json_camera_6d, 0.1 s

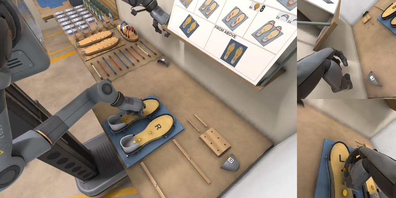R -59 65 750, 6 61 79, 100 -9 -1, 1, tips 17 33 108, 25 57 109, 6 44 68, -13 42 61. L 83 -351 854, 21 46 86, -79 -43 43, 12, tips 17 -26 107, 26 -66 109, 6 -44 75, -13 -40 66. Base. Camera 1529, -6 -60 -79
{"right": {"position": [-0.059, 0.065, 0.750], "rotation": [-0.069, -0.791, 0.608, 0.996, -0.091, -0.005], "gripper": 0.001, "thumb": [0.017, 0.033, 0.108], "index": [0.025, 0.057, 0.109], "middle": [0.006, 0.044, 0.068], "ring": [-0.013, 0.042, 0.061]}, "left": {"position": [0.083, -0.351, 0.854], "rotation": [-0.572, 0.773, -0.276, -0.793, -0.433, 0.428], "gripper": 0.012, "thumb": [0.017, -0.026, 0.107], "index": [0.026, -0.066, 0.109], "middle": [0.006, -0.044, 0.075], "ring": [-0.013, -0.040, 0.066]}, "base": [0.000, 0.000, 0.000]}

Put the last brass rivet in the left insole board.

{"right": {"position": [-0.058, 0.067, 0.754], "rotation": [-0.070, -0.796, 0.601, 0.996, -0.091, -0.005], "gripper": 0.000, "thumb": [0.018, 0.035, 0.107], "index": [0.025, 0.055, 0.108], "middle": [0.006, 0.044, 0.068], "ring": [-0.013, 0.042, 0.061]}, "left": {"position": [0.083, -0.351, 0.854], "rotation": [-0.572, 0.773, -0.276, -0.793, -0.434, 0.428], "gripper": 0.012, "thumb": [0.017, -0.027, 0.107], "index": [0.026, -0.067, 0.109], "middle": [0.006, -0.044, 0.075], "ring": [-0.013, -0.040, 0.066]}, "base": [0.000, 0.000, 0.000]}
